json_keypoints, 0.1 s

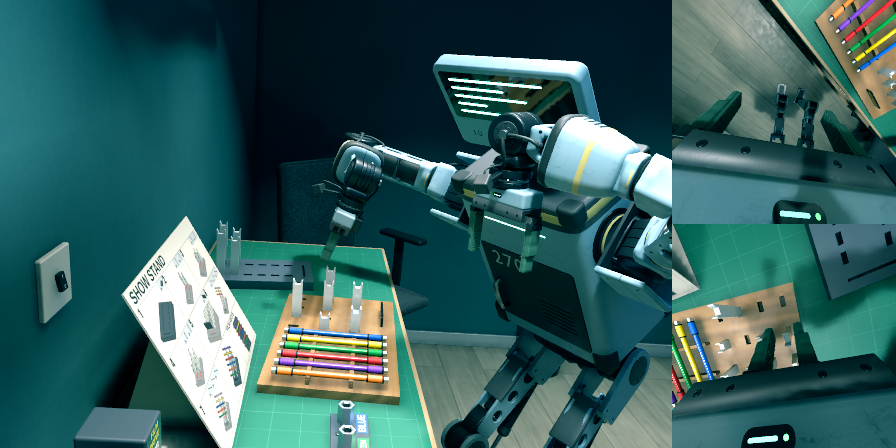R 443 -321 141, 29 -20 -94, -58 -81 -1, 26. L 398 169 289, 0 0 -100, 0 -100 0, 110. Base. Camera 1175 856 601, -52 -81 -27, -85 52 6
{"right": {"points": [408.2, -297.2, 253.9, 456.1, -301.9, 141.5, 429.3, -339.6, 141.2]}, "left": {"points": [398.1, 169.0, 409.0, 398.1, 103.9, 289.1, 397.9, 233.9, 288.9]}, "base": [0.0, 0.0, 0.000]}

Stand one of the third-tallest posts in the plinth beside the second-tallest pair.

{"right": {"points": [400.0, -292.1, 249.1, 447.5, -296.3, 136.6, 420.7, -334.0, 136.2]}, "left": {"points": [398.1, 169.0, 409.4, 398.2, 103.9, 289.5, 398.0, 233.9, 289.4]}, "base": [0.1, 0.0, 0.000]}
